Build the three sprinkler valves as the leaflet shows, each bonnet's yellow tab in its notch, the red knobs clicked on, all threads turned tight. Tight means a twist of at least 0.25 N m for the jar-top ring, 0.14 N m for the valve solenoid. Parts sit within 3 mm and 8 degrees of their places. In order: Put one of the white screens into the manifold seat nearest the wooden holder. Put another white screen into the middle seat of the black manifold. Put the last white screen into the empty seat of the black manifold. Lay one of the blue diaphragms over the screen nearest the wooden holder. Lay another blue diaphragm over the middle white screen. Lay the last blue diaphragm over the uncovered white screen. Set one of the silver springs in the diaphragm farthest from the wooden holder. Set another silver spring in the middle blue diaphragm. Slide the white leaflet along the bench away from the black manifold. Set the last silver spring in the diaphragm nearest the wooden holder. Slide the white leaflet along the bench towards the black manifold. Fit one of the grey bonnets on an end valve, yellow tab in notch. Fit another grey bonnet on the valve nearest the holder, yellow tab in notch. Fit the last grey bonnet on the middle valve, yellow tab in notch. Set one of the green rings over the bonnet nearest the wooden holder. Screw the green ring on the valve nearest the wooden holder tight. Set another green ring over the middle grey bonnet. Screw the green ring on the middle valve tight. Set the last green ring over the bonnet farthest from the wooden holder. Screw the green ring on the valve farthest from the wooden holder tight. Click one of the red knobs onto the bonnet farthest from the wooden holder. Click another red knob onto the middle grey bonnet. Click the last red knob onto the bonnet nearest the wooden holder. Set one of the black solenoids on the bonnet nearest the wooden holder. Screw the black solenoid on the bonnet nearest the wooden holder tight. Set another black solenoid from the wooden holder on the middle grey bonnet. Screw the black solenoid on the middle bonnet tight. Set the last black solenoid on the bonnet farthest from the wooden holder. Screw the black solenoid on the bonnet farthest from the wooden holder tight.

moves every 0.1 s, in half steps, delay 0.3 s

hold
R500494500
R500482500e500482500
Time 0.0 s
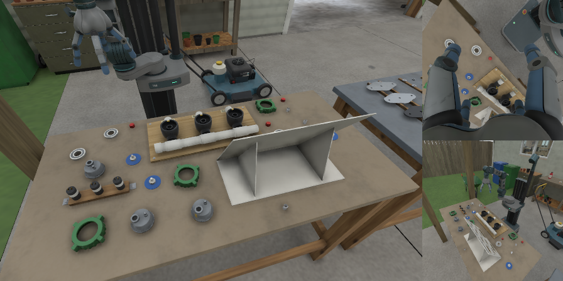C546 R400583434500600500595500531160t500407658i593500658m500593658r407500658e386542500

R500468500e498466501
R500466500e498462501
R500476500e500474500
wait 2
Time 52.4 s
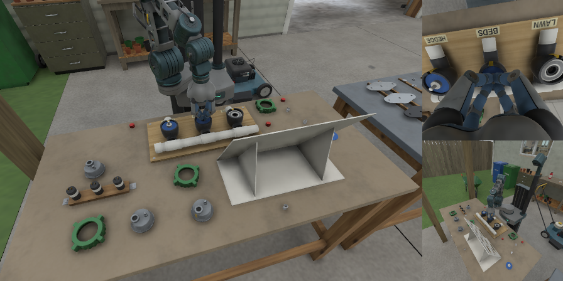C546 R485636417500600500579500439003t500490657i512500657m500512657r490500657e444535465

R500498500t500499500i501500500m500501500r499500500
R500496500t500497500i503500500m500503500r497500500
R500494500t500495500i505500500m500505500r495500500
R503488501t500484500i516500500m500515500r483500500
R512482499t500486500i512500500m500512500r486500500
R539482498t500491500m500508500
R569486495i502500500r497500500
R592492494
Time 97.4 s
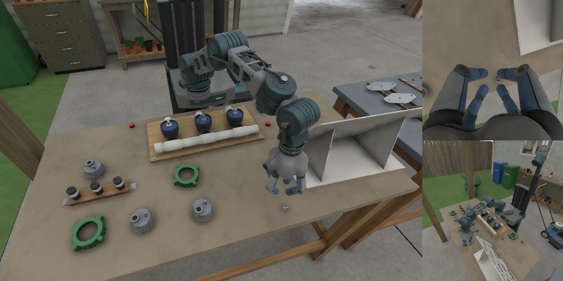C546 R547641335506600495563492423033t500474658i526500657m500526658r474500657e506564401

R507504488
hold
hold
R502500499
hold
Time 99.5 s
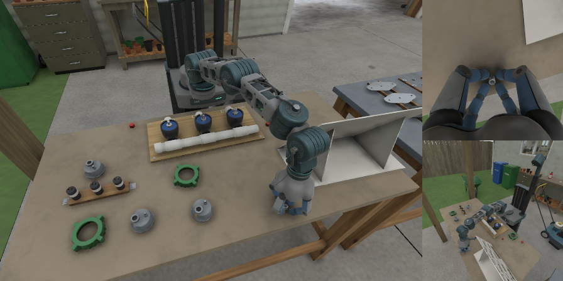C546 R551655327503600492562492422024t500478657i521500657m500521658r479500657e515582395

Rt500504500i495500500m500495500r504500500
Rt500504500i495500500m500494500r504500500
Rt500499500i499500500m500499500r505500500
Rt500502498i496500497m500495497r503500498
Rt500505497i491500495m500491495r507500496
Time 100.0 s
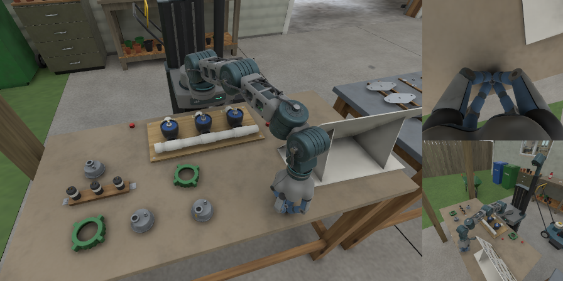C546 R551655327503600492562492422012t500484657i515500658m500515658r484500657e515582395

R500502500
Rt500504499i494500497m500494497r505500497
hold
Rr506500497
Rt500504498
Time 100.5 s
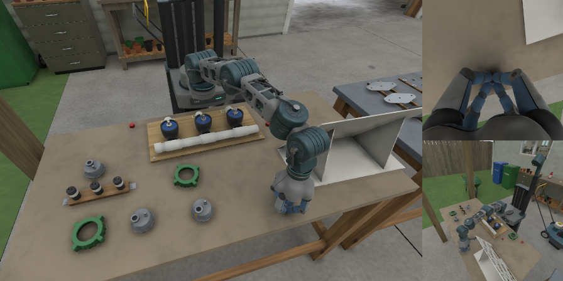C546 R551655327503600492562492422010t500484657i513500657m500513658r485500657e515582395

R500498500i494500497m500493496
R500486500
R497472502i493500497
R479462516r507500497
R461458531e455424523
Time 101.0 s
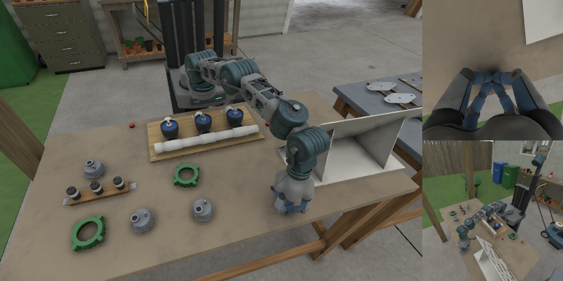C546 R551655327503600493562492422010t500485657i514500657m500513657r485500657e515582395

R438460548t500505498m500492496e436412533
R426466559i492500496m500491496r508500496e428410543
R421472565
R421474565503500501500
R421476565t500505497
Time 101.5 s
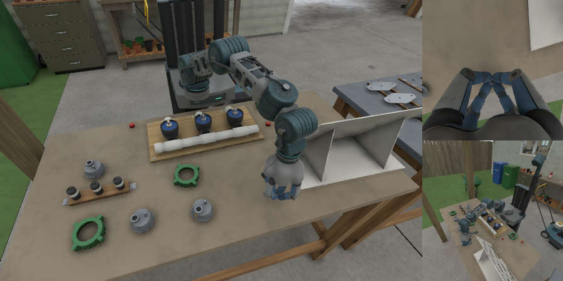C546 R542645335503600492562491422009t500485657i513500657m500513657r485500657e507567400

R421478565
R421478565504498502500
R421478565
R421480565
R421480565
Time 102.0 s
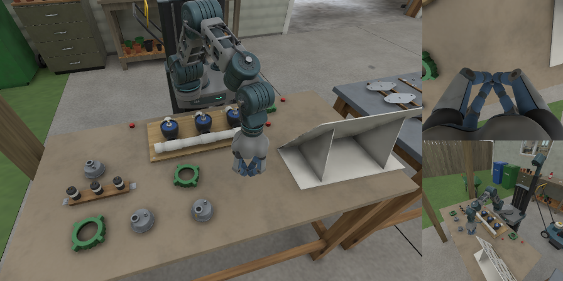C546 R520638352503600492562491422009t500485657i513500657m500513657r485500657e488548415

R421482565
R421482565504500502500
R420482563
R421482562
R421482565
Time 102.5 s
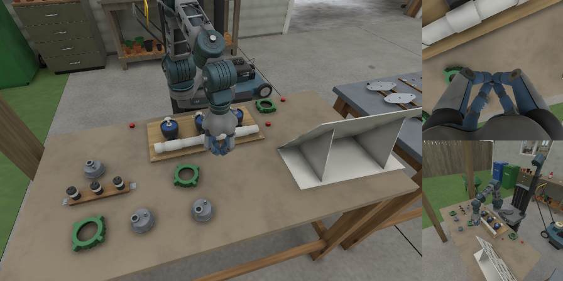C546 R499633370503600493563492423009t500485657i513500657m500513657r485500657e471538432

R421484565504500499500
R421484565
R420486563
R421488565504500502500
R422488564
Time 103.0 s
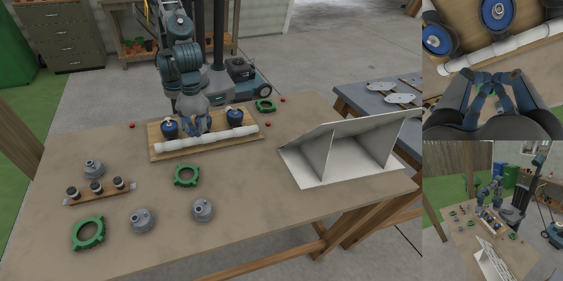C546 R477629388503600494563493422009t500485657i513500657m500513657r485500657e455535452

R430492557t500505498i491499496r508499496
R438496548e473508554
R457502533
R475506519i492499496r508499496
R490504507i492499496r508499496
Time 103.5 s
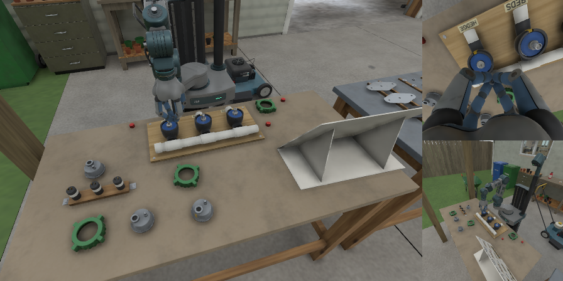C546 R457626404502600495563495422009t500485657i513500657m500513657r485500657e445537473

R497502502i492499496r508499496
Ri492499496r508499496
Ri492499496r508499496
R502502499i492499496r508499496
R500516500i491499496r508499496
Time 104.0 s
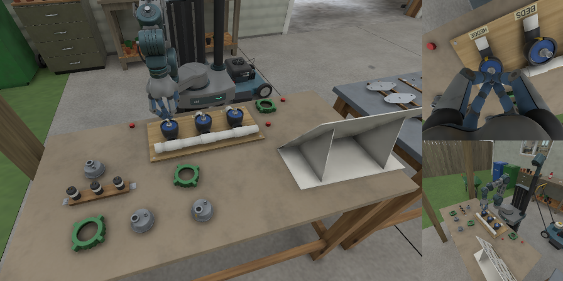C546 R452627408502600496563495422009t500485657i513500657m500513657r485500657e443538479

R498530501i491499496r508499496e490494485
R498532501i491498496r508499496e486492483
R497528502i491498495r508498496e490494485
R498520501i491498495r508498496e493496490
R500512500i491498495r508498496e496498493
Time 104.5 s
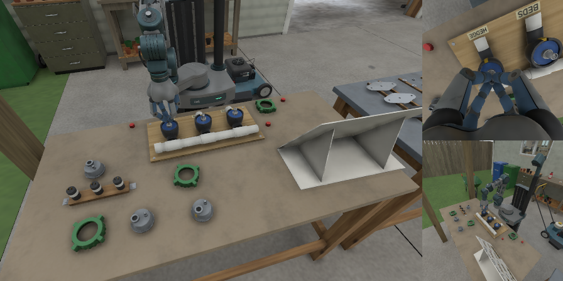C546 R452631408502600496563496422009t500485657i513500658m500513657r485500657e442537477

Ri492498496r508498496e498500497
R500502500i492498496r508498496
R500500500i492498496r508498496
Ri492498496r508498496
Rt500504499i494499497m500494497r506499497
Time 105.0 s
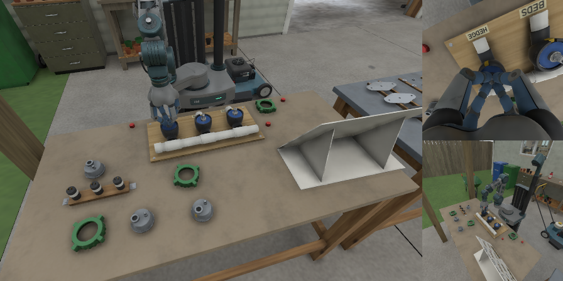C546 R451635408502600496563496422009t500485657i513500657m500513657r485500657e440536474

Rt500501500i498500499m500498499r502500499
R500498500t500499500i501500500m500501500r499500500
Rt500497500i503500500m500503500r497500500e492498498
R502496499t500495500i505500500m500505500r495500500
R504486499t500483500i519500500m500520500r483500500
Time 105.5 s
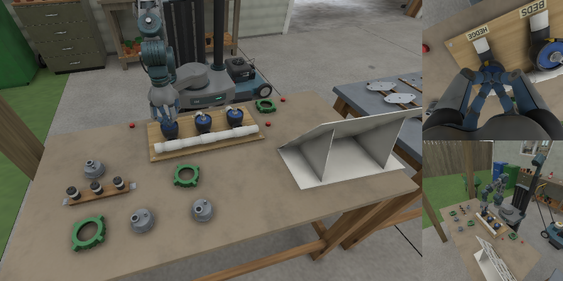C546 R451635408502600496563495422010t500484657i514500657m500514658r485500657e440536474

R514478496501500497500i519500500r483500500e492498503
R539478486503500493500i514500500e495496482
R564482477506500487500
R590488469508500483500
R602494465508500480500
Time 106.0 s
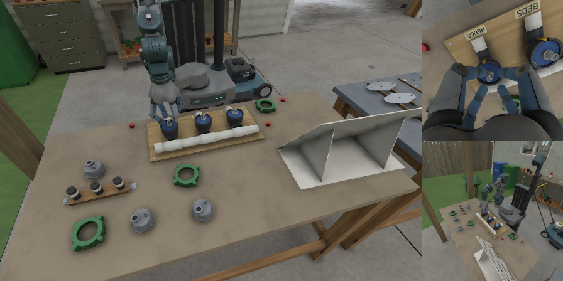C546 R454632408503600496563495422044t500468657i531500658m500531658r469500657e439536475

R605496463507500478500
R605498463506500477500
R605500463507500478500
R605500463507500478500
R605502463506500477500
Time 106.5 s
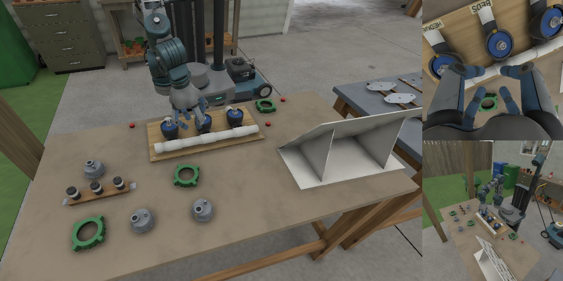C546 R479629399519598503561490422050t500466657i534500658m500535658r465500657e444535460

R606504465508500476500
R606504465509500477500
R607506462507502478500
R607506462506502477500
R605508463506500477500
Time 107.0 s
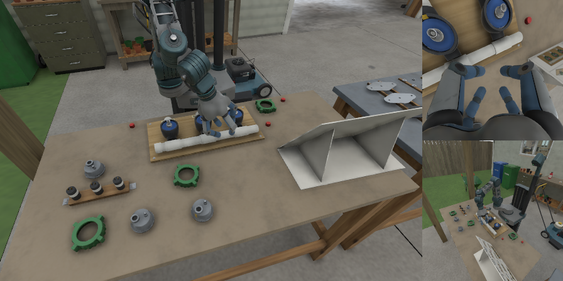C546 R508629390538592510559485421050t500466657i535500658m500535658r465500657e454537440

R605510463506500477500
R604512464507500478500
R593514467507502481500
R578516472505502482500
R553516482503502486500e523532466
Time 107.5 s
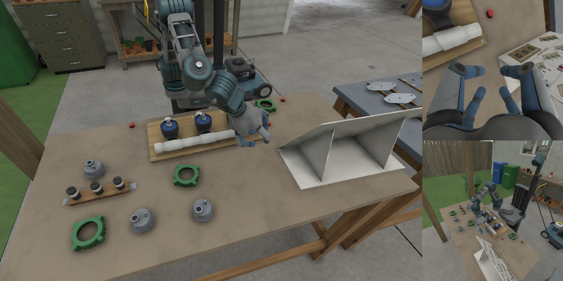C546 R537631380554582516556480419050t500466657i535500658m500535658r465500657e468544421

R530514487
R513508494499500496500
R506502498
hold
hold
